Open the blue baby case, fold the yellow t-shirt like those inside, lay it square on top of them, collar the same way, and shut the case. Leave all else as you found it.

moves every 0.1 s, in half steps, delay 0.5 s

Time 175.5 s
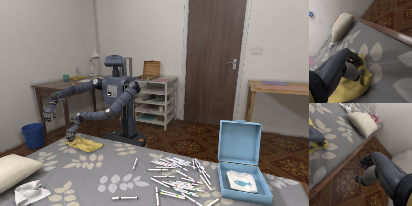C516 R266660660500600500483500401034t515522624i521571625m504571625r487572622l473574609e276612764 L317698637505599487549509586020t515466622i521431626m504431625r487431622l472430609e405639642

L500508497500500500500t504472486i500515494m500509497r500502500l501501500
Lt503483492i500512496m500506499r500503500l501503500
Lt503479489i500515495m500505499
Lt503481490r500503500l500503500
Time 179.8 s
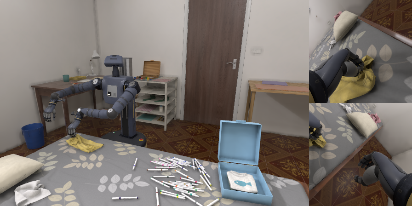C516 R266660660500600500483500401034t515522624i521571625m504571625r487572622l473574609e276612764 L322687634504600495549502587000t515451621i521442626m504445625r488451622l472448609e411636635

R516498490 L516482490506500508500e527494478
R519498487500502500500 L519478490508500509500
R520496486500504500500 L519474487508500509500
R523498486500504500500 L522476487509500511500
R523498486500504500500 L523478486509500511500
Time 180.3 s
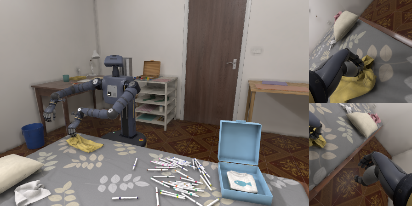C516 R267660660500600500483500401034t515522624i521571625m504571625r487572622l473574609e276613763 L323686634503600495549503587000t515451621i521442626m504445625r488451622l472449609e412637634

R523498486 L524480484508500512500
R523498486500502500500 L523482486508500512500
R522498487500504500500 L526484486506500511500
R520496486 L526486486506500511500
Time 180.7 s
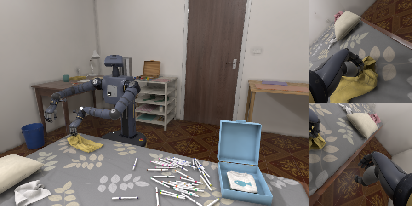C516 R271660657500600500481500402034t515522624i521571625m504571625r487572622l473574609e276615760 L327681632495600501549501587000t515451621i521442626m504445625r488451622l472449609e421636628

R523496486500502500500 L527488484508500512500
R523498486500504500500 L530490484508500512500
R523498486 L530488484506500511500e550496485
R522498484500502500500 L530490484506502511500
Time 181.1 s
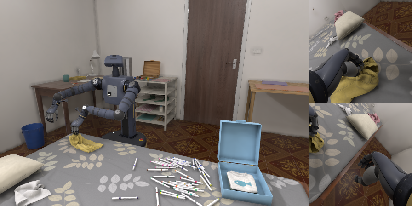C516 R276659654500600500479500402034t515522624i521571625m504571625r487572622l473574609e276617757 L332676629486599507549500587000t515451621i521442626m504445625r488451622l472449609e430637625

R520498486500504500500 L529490483508502512500
R523498486500504500500 L531492482508500512500
R523498486 L531494482506500511500
R523498486500502500500 L531496482506500511500i499515495
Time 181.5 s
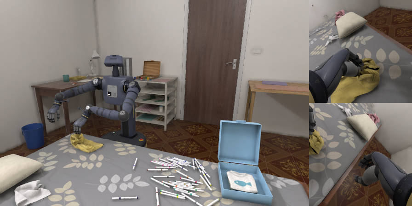C516 R281659651500600500476500403034t515522624i521571625m504571625r487572622l473574609e277620753 L338674625477597512549500587000t515451621i521442626m504445625r488451622l472449609e441637623

R522498487500504500500 L531500482508500512500
R523498486500504500500 L531500482508500512500
R520498486 L530500484506500511500t503487494m501506497
R523498486500502500500 L530500484505500512500
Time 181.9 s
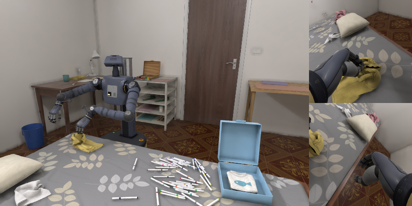C516 R286658647500600500474500403034t515522624i521571625m504571625r487572622l473574609e277623749 L344672622469594517549500587000t515451622i521442626m504445625r488451622l472449609e452637622

R522498487500504500500 L530502484508500512500
R523498486500504500500 L531504482508500512500m500506497e549490505
R522498484 L531504482506500511500
R523498486500502500500 L530506484506500511500
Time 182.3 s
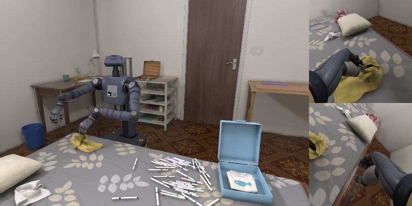C516 R291658644500600500472500404034t515522624i521571625m504571625r487572622l473574609e278625744 L350671618461589522549500587000t515452622i521443626m504445625r488451622l472449609e463637622

R519498487500504500500 L526506486506500511500
R518498489 L523506486505500510500r500501500
R512498492500502500500 L518504489503500508500
R510498495 L514502493
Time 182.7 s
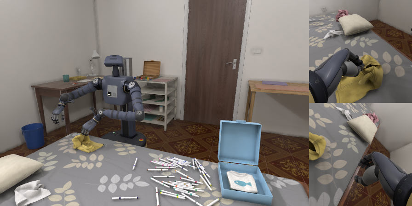C516 R295658641500600500469500405034t515522624i521571625m504571625r487572622l473574609e279627739 L356672615453584526549500587000t515451621i521446625m504445626r488451622l472449609e473636624

L507502498502500501500
hold
hold
hold
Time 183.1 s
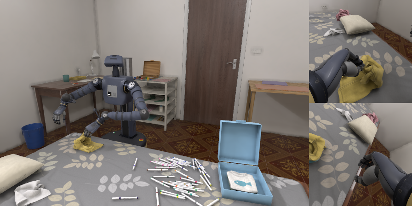C516 R299657639500600500467500405034t515522624i521571625m504571625r487572622l473574609e280628736 L361673612448580529549500587000t515451621i521445626m504445625r488451622l472449609e479635626

hold
hold
R501502498 L504500498502500501500
R505502497 L507502495502500504500
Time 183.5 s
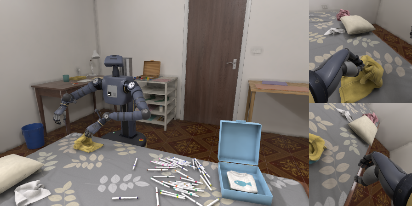C516 R300657638500600500467500406034t515522624i521571625m504571625r487572622l473574609e280629735 L363673611446579530549500587000t515451621i521445626m504445625r488451622l472449609e482635626

R511502494500502500500 L514504493502500504500
R514500493 L518506492503500505500
R515500492500502500500 L521508489505500507500
R516502490500502500500 L523510489503500508500
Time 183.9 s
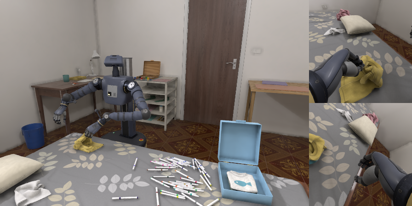C516 R300657638500600500467500406034t515522624i521571625m504571625r487572622l473574609e280629735 L363673611446579530549500587000t515451621i521445626m504445625r488451622l472449609e482635626

R518502489500502500500 L525510490505500510500
R518502489500502500500 L525510490506500508500
R516502490500502500500 L523510489506500508500
R519502490500502500500 L523510489503500508500
